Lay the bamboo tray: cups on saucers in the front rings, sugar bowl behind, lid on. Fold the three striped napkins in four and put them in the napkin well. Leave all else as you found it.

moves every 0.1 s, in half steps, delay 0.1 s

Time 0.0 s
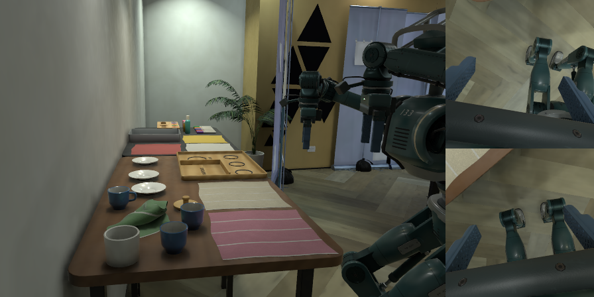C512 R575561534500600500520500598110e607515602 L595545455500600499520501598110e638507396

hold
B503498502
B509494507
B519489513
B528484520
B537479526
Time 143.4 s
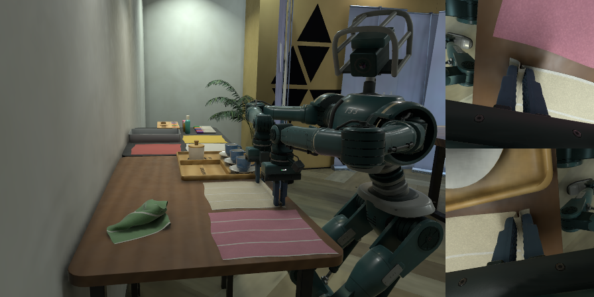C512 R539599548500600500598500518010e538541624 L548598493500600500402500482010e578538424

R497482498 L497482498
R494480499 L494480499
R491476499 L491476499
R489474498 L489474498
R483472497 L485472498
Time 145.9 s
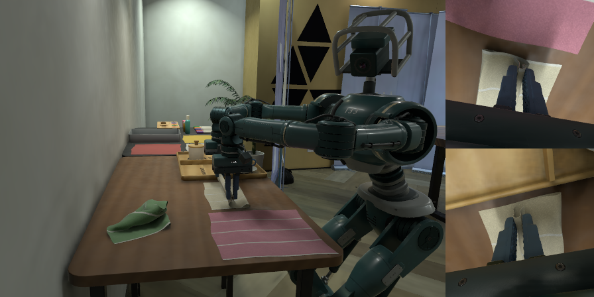C512 R502593542500600501598500519010e534539610 L511593487501600500402501482010e567537437

R497516501 L496516500
R497514501 L498516499
R499512502 L500514500
R500508500
hold
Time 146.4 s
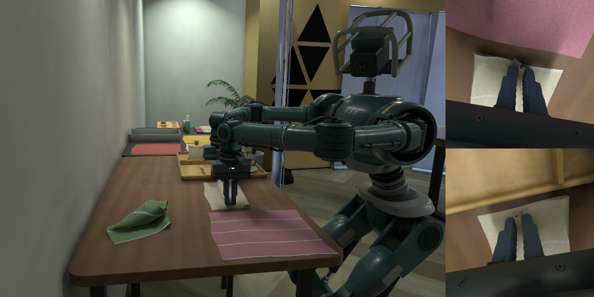C512 R501597542500600501598500518010e534541610 L510597487501600500402501482010e566538438

hold
hold
R500498500500500500540 L501498498499500502540
R500496500500500500540 L498496499499498502540
R494494499498500499540 L494496499499498502540
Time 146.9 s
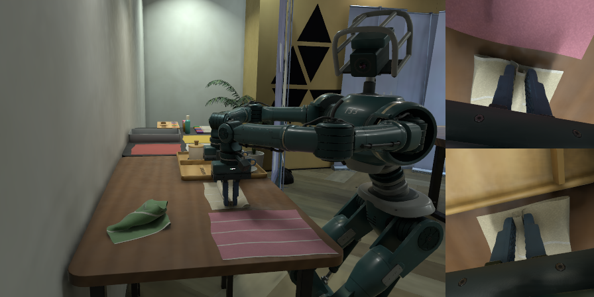C512 R501597542500600501598500518017e534541610 L511597487500600500402500482021e566538438

R488494497498500499540 L489496498500500500540
R485496498500500500540 L485496498500502500540
R485498498500500500538 L485496498500500500534
R483498497 L483496497
R482498494 L483498497
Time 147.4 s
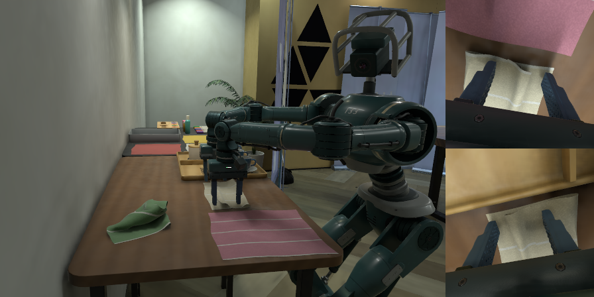C512 R497596542501600500598499518066e534541608 L507596487500600500402500481070e565537440

R481498496 L481498496
R480498498 L481498496
R481496496 L481498496
R481494496 L480496498
R479492497 L479492497
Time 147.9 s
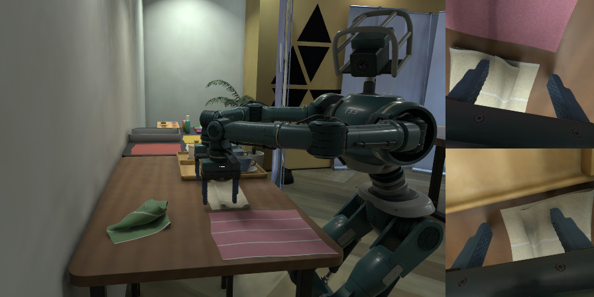C512 R493595540501600500598499518077e533541605 L502595486500600500402500481077e564537442

R477490496 L477488496
R479484497 L479484497
R480478498 L480478498
R483470497 L483470497
R488466497 L488466497
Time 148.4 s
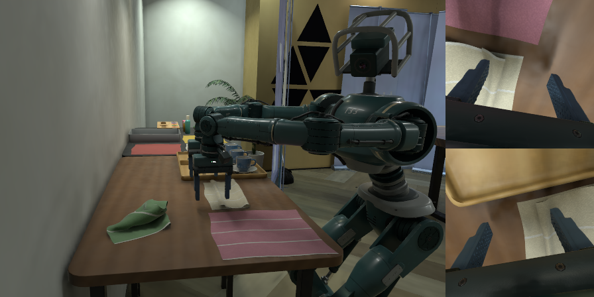C512 R487591540501600500598499518077e533539600 L496591485500600499402500481077e561536446

R494464499 L494464499
R498464499 L497462501
R503468499 L502468501
R504476500 L504476500
R502488501 L503488499
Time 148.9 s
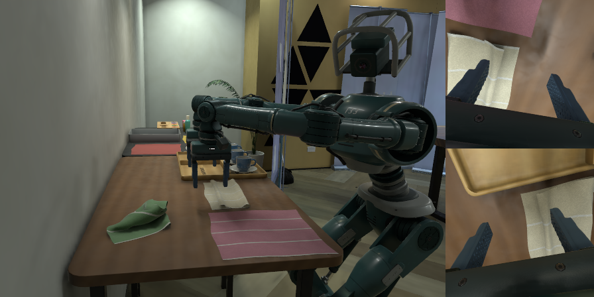C512 R486582539500600500598500518077e533534598 L495582485500600499402500481077e561532448

hold
L500500500
R500500500
L502500501
R506506501 L505508503
R511514502 L510516503
R515524502 L514524504
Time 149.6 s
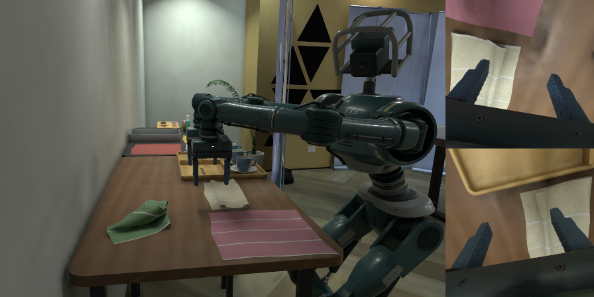C512 R487581539500600500598500518077e533534599 L496581485500600499402500481077e561531448

R520528502 L517526503502500501500
R522532502 L520530505503502499500
R522532502499500502500 L522532506
R520532502 L519532507
R519530504e500504512 L516528505
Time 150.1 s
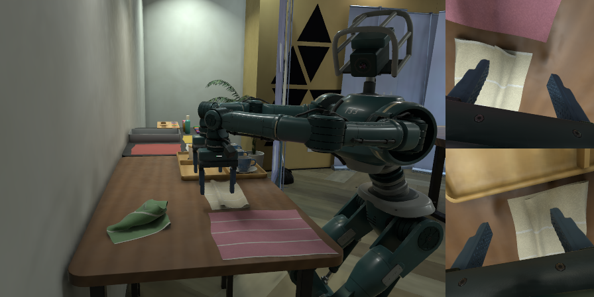C512 R492589540500600500598500518077e533537603 L501589486500600501402500482077e563535443

R513524501e500502507 L512524503
R509518501 L508520502
R504516500 L503516502
R502512501 L502512501
R500508500 L500508500
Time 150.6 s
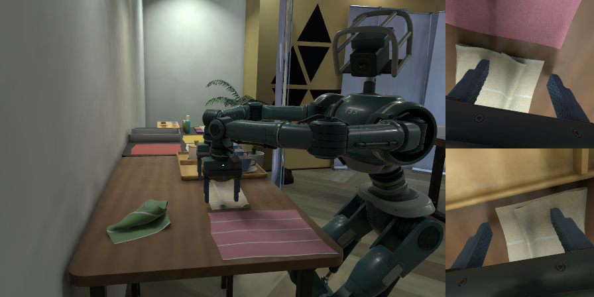C512 R495595540500600500598500518077e533539606 L504595487500600501402500482077e564537442

R500506500 L500506500
L500504500
R501502498
hold
hold
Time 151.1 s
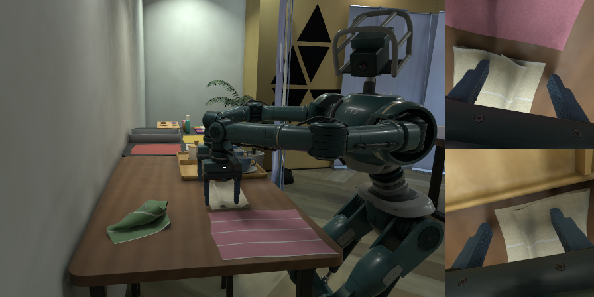C512 R495596540500600500598500518077e533540606 L504596487500600501402500482077e564538442

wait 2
R499502502 L497502501
R499504502 L497504501
L500504500
R500504500 L500504500
hold
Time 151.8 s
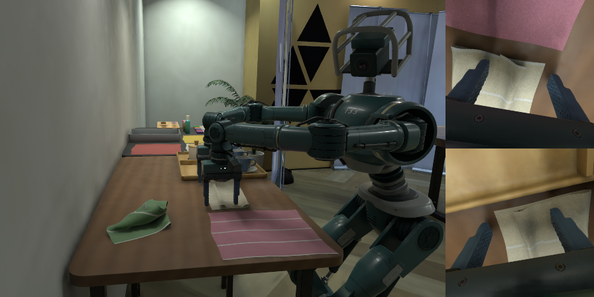C512 R495597540500600500598500518077e533540606 L504597487500600501402500482077e564538442

R500504500 L500504500
hold
R500504500 L500504500
hold
R500504500 L500504500
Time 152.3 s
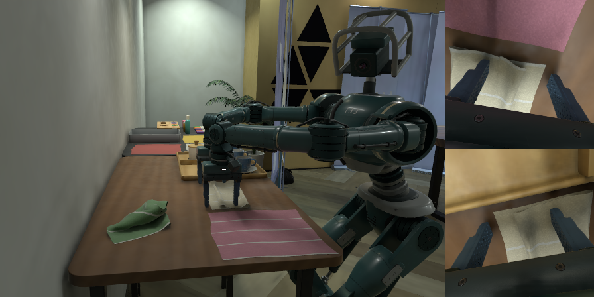C512 R495598540500600500598500518077e533541606 L504598487500600501402500482077e564539442

hold
R500504500 L500504500
L500504500
R500504500
L500502500
